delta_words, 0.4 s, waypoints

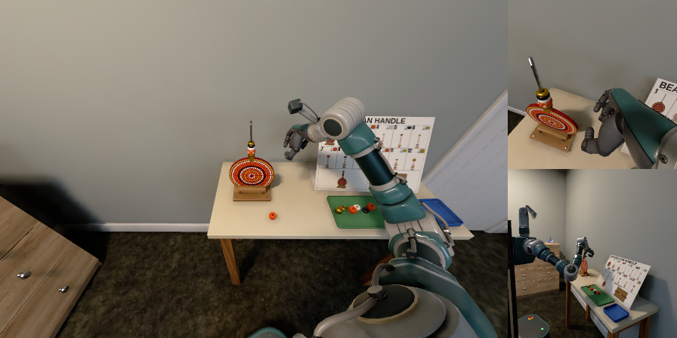R 101 342 461, -42 91 2, 5 0 100, 19, tips 17 23 107, 17 71 108, 7 44 74, -10 40 66, -21 39 60. Base. Head -25 42. Camera 557, 0 67 74, 100 0 0

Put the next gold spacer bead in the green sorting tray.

R left 87 up 26 away 12 ccw 2 open 1t500500500i500499500m500500500r500500500l500500500 B500500500 E501500
